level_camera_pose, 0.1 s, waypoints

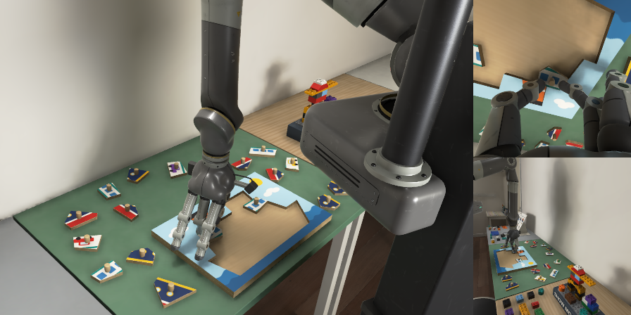R 0 730 888, -1 100 0, -43 0 -90, 25, tips 0 -25 176, 30 106 171, 0 23 178, -30 109 170. Base. Camera 782, 4 52 85, 100 -9 0
R500682472499600500457500410025t500500500i500500500m500500500r500500500 B500500500

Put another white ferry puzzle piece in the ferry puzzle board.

R498679472500600499458499409037t500494500i500512491m500506500r500509493
